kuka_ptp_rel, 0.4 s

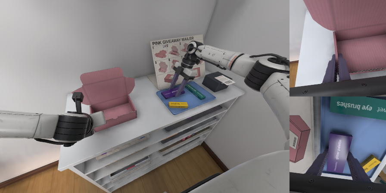R joints 87 50 -90 54 -75 87 -89, 561 -398 23, -1 26 -96, -100 -4 0, 58. L joints 110 19 -125 119 -130 68 -64, 511 81 29, 65 2 -76, 3 -100 0, 6. Torso joints 274. Base. Head -22 42. Camera 147 -31 450, 69 -28 -67, -37 -93 0

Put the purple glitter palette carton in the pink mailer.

R: PTP_REL {A1 3.69, A2 0.03, A3 0.88, A4 -0.09, A5 -0.28, A6 4.27, A7 1.03}
R: GRIP(51.6)
L: GRIP(2.1)
